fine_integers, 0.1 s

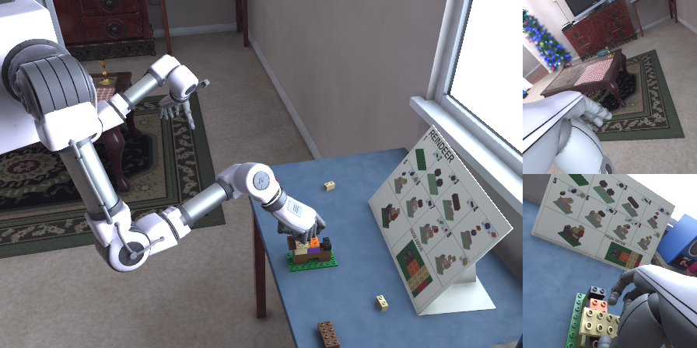R 469 -395 839, 10 8 -99, 63 -77 1, 25, tips 16 19 108, 23 73 109, 5 44 74, -11 40 66, -27 38 59. L 520 273 865, 12 1 -99, 4 -100 0, 96, tips 15 12 123, 26 -105 124, 5 -106 125, -16 -106 122, -40 -102 103. Base. Camera -128 -1023 1664, 49 64 -59, 79 -61 -2
46911,-39467,83921,-29179,-10424,-1869,2459,1572,1881,10791,2331,7328,10935,500,4353,7387,-1132,4019,6592,-2704,3755,5921,51995,27284,86468,-31321,-667,-1965,9600,1502,1199,12308,2592,-10543,12443,500,-10620,12530,-1612,-10640,12166,-3973,-10205,10317,0,0,0

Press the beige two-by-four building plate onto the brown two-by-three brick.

46938,-39448,83928,-29171,-10443,-1877,1847,1572,2481,10791,2331,6828,10935,500,4367,7369,-1136,4019,6608,-2729,3739,5884,52006,27302,86474,-31320,-667,-1971,9600,1500,1194,12310,2592,-10539,12445,500,-10616,12531,-1612,-10642,12165,-3973,-10204,10318,3,2,-1
